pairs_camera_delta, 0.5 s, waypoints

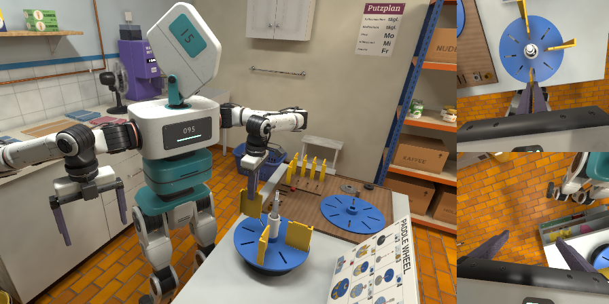R -351 205 717, -3 90 44, 80 -24 55, 128. L 82 152 940, -4 90 44, -47 37 -80, 5. Base. Camera 768, 3 -90 -44

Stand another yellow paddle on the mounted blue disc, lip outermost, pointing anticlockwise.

R: position x=+0 y=+0 z=+0 rotation rx=+0.0 ry=+0.0 rz=+0.0 | L: position x=-5 y=+19 z=+3 rotation rx=-0.4 ry=+0.2 rz=+0.2 grip=-5 | base forward=+0 left=+0 turn_left=+0.0
